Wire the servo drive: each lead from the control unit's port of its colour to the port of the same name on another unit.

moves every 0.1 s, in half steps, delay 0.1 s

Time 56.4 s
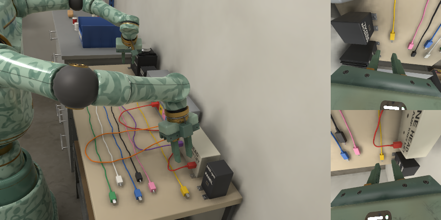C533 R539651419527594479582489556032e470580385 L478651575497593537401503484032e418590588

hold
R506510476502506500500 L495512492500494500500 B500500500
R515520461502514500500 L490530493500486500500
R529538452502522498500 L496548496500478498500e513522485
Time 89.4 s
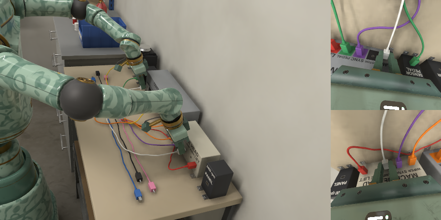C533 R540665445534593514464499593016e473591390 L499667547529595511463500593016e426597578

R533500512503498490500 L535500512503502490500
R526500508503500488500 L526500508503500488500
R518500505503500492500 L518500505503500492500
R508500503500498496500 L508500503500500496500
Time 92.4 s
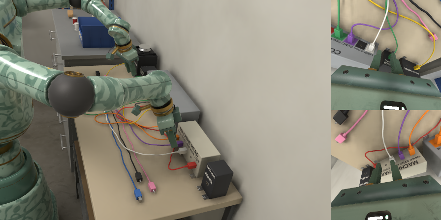C533 R532653439538593501498500600026e468584383 L484653553524595521435500576026e418587589

R468488476498538500500 L448490535500462500500
R468490476498538500500 L447494537500460502500
R468494474500538500500 L449496537500460502500
R466498472500538500500 L449498537500462500500
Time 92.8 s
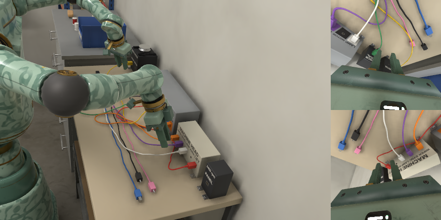C533 R525650433536593490527500596026e466582380 L472651560517595527415500553026e412585595

R466502472500538502500 L449502537500462500500
R468506474500538502500 L449504539500462502500
R468512474500538500500 L449508539500462502500
R470516474498538500500 L451512537500460500500
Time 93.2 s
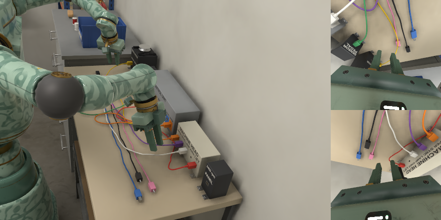C533 R518651427532593481553499585026e464582377 L461651568509595530404500527026e406585600

R470520476498538502500 L452516535500460500500e468518524
R473522478500538500500 L452518535500462500500e468520522
R475528480500538500500 L456524535500462500500
R479530485500538500500 L458528531500462500500
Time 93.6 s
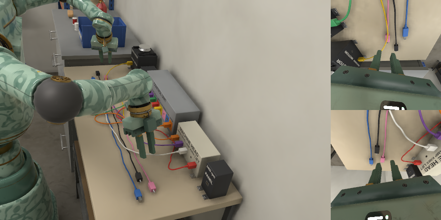C533 R512655422525593472575500566026e464584376 L451655576500595531400500497026e399588605

R483530487500534500500 L462534527500464502500
R487530489500532500500 L468536522500468502500
R490528493500524500500 L477534514500476500500
R492522497500516500500 L485530509500484500500
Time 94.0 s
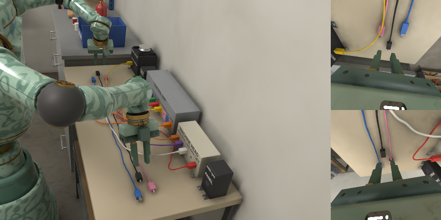C533 R508662419517593467590500544026e465587378 L443662582491595530404500471026e393593608

R494512498500508500500 L492518505500492500500
hold
hold
hold
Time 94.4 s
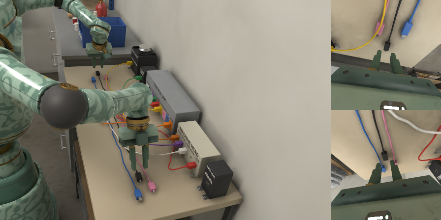C533 R507665418514593466593500537026e465589378 L441666583488595529407500464026e392595609

R500500500
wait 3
R498518502500502502500 L500520496
R500538504 L500538494
R500540502 L500540498500502500500
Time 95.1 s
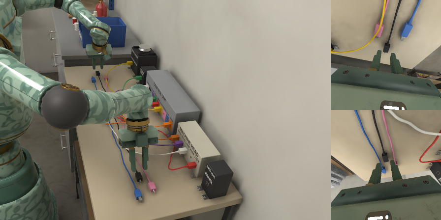C533 R507668418513593465593501536026e466589379 L441669583488595529407500464026e392596609

R500530500 L500530500
R498514500 L498516500
hold
L500500500
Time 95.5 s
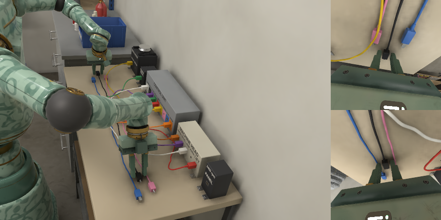C533 R507673419513593465593501536026e467592381 L441674583489595529406500465026e393600608

R500500500500500500474 L500500500500500500474
hold
hold
hold
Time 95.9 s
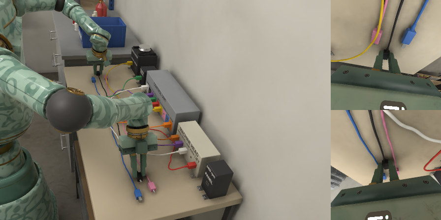C533 R508673419513593465593501536016e467592381 L441675583489595529406500465016e393600608

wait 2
R498476506 L500484500500504500500
R497452514500496500500 L500470500500512500500
R496438534500484500500 L502464502500522500500
R494440552500472500500 L504464504500530500500
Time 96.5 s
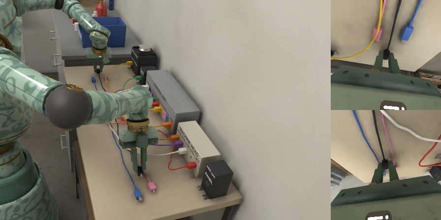C533 R507667421514593466592500539016e467590380 L441671583491595530404500470016e393598608

R493446568500464500500 L508466505500534500500
R493456580500462500500 L512466507500534500500
R490464584500462500500 L513466509502536500500
R490472588500464500500e525476552 L515466509502536500500
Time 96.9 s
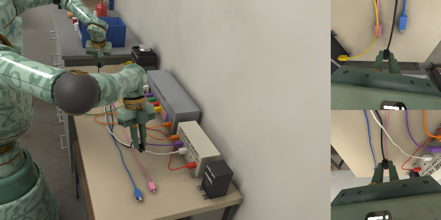C533 R506656436523593470579500562016e470584386 L443663584499595531400500495016e390593610

R492478590502464500500e524478558 L517470511500536500500
R492480590502462500500 L521472513500536500500
R490484590502462500500 L523476516500534500500
R490488590500462500500 L525478516500534500500
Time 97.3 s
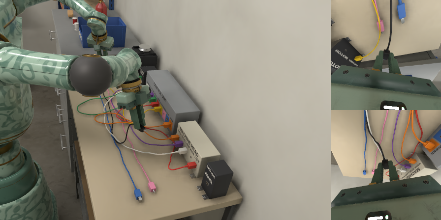C533 R504651456530593478558500581016e475580398 L448657587507595531403500523016e388588611

R492492592500462500500 L527482516500536500500
R492494594502462500500 L529488518500536500500
R492496594502462500500 L531492518500536500500
R492498592500462500500 L531494518500536498500
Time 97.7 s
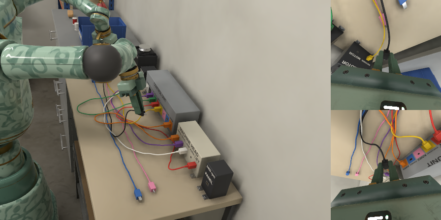C533 R502650476535593487533500594016e479578412 L454654590515595527412500548016e386586611

R494500592502462500500 L531498518502536498500
R494502592502462500500 L531504518502536500500
R494506592502462500500 L531506516500536500500
R494508592502462500500 L529508514500536500500
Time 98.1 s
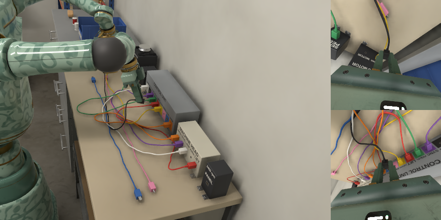C533 R500650496537593497505501600016e480579426 L461654594522595523429500570016e385587612

R496510592502462500500 L527512514500536500500
R498516590502464500500 L527516512500534500500
R502522582502466498500 L525516510500532500500
R505526573500468498500 L521516509500530498500
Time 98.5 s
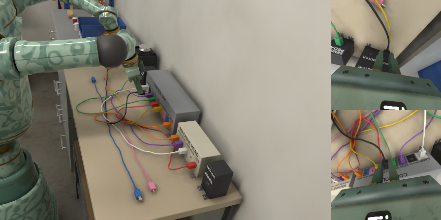C533 R499653516536593508477500597016e479582440 L467658597527595516449500586016e386588611

R510528553500478498500 L518516507500524498500
R512528535502490500500 L516514505500516500500
R509518515502496500500 L510510503
hold
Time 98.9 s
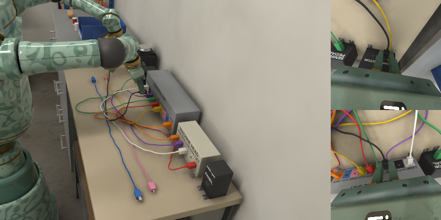C533 R501660527534593513464500593016e477588450 L471661599529595511463500593016e388591611

hold
hold
hold
hold
hold
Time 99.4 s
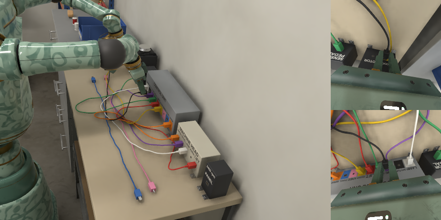C533 R502660527535593513464500593016e477588450 L471661599529595511463500593016e388591611

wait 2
R488504527 L508504472
R479512551 L515510449
R485522551 L523522455500502498500
R502526536 L526528476
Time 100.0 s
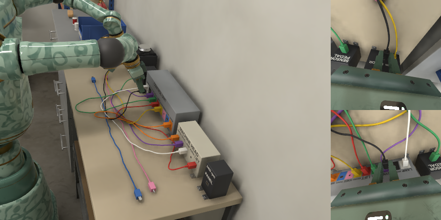C533 R499661532534593513464500593016e475590456 L473662594529595511463500593016e391591609

R515518521 L525520492
R519506511 L520506501500500500500
R516500507 L516498505
R514498505 L516496507
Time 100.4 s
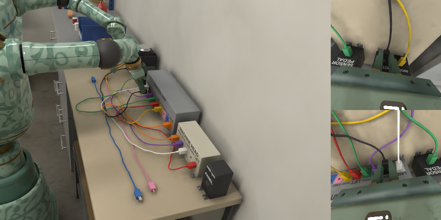C533 R502665538534593513464500593016e472594462 L478667591530595511464501593016e397594607

R518498507500500496500 L518498507502500498500
R525498510502500494500 L523498510502500496500
R531498512 L531498510
R535498512 L533496510502500494500
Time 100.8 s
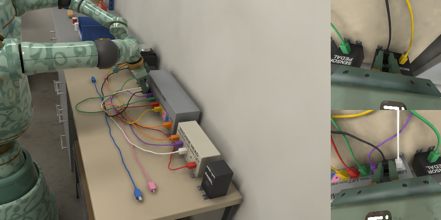C533 R504665539535593512464501593016e471595464 L481667592529595511464500593016e399594605

R533498512505500492500 L527496510503500490500
R525498510505500488500 L526496508503502488500
R518498507505498492500 L516496505503502492500
R508498503502498498500e505502490 L506496500500500496500
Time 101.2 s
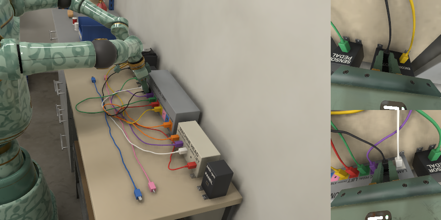C533 R505665539535593512465501594016e470596465 L482667593530595512463500593016e400595604

R506498502 L506496500500500498500
hold
L508498501
R508498503502500498500
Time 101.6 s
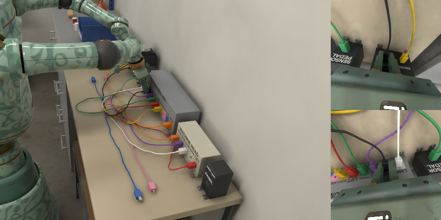C533 R505665539535593513464501593016e471596464 L482667593529595512464500593016e400594605

hold
R502498500 L502498500
R498498498500500498500 L498498498
R496498498 L496498498
hold
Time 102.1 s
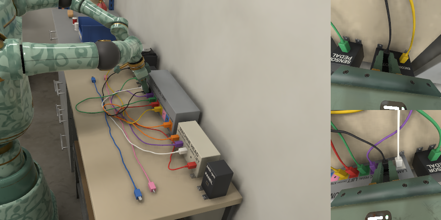C533 R505665539535593513464501593016e471596463 L482667593530595512464500593016e399594605

hold
R496498498500500502510 L496498498500500502510
hold
R498498498
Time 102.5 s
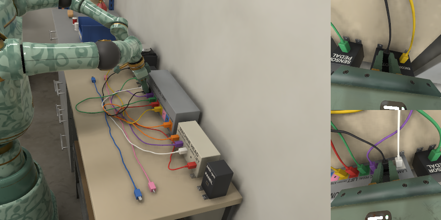C533 R505665539535593513464501593026e471596463 L482667593530595512464500593026e399594605

hold
R498490498 L498490498
R492474497 L492474497
R487462487500506500500 L484464497500494500500
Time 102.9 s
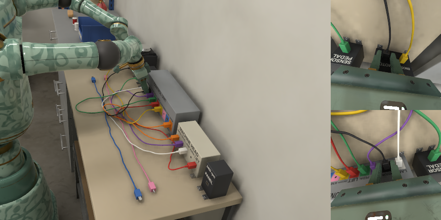C533 R504665539535593513464501593026e471595463 L481666593530595512464500593026e399594605

R482456471500514500500 L476464498500486500500
R481458457500522500500 L472468502500476500500
R484462443500532502500 L470470506500468500500
R488468435500536502500 L467470510500464500500
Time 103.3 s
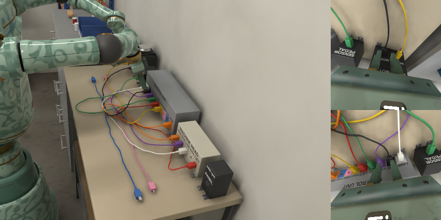C533 R501656533536593510473500596026e474588458 L477659592529595515455500589026e395590607

R493474431500538502500 L465472512500462500500
R495478429500538502500 L463478516500462500500
R497482428500538502500 L463480518498464500500
R499486426500538502500 L463482520498464500500
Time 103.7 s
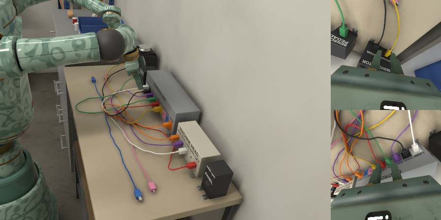C533 R499650519537593501500500600026e477581448 L469653595524595522432500573026e391586609

R501488426500540502500 L462484522500464500500
R503492426500540502500e509498453 L462488524500464500500
R503494426500538502500 L460490523500462500500
R503496426500538502500 L462492525500462502500
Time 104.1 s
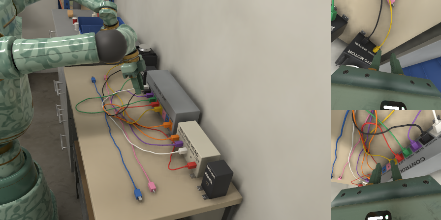C533 R500648503534593491528499596026e479579438 L461650600517595527415501552026e386585611

R503498426500538502500 L462494525500464500500
R503500430500536502500 L462498525500466500500
R502502434500534502500 L466500524500466500500
R502506444500528502500 L472502522500472500500
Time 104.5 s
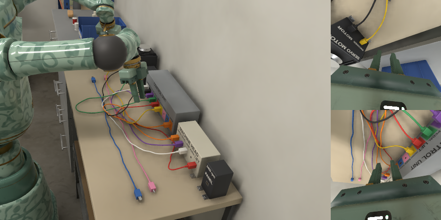C533 R501647488529594483553499584026e480578427 L453649605509595530404501527026e382584612

R501510454500520502500 L477504516500480502500
R500508470500512500500 L483504511500488502500
L490502505
R500500498
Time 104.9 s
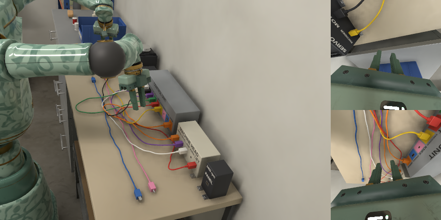C533 R501649478525594479566499575026e480579420 L448650609503595531401500511026e379585613

hold
hold
L500498498 B500497500
B500487500
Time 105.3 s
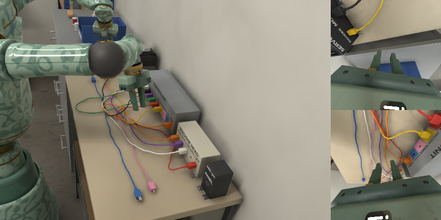C533 R501649477525594479567499575026e480579420 L448650609503595531401500510026e379585613

B500474500
B500462500
B500453500
B500447500
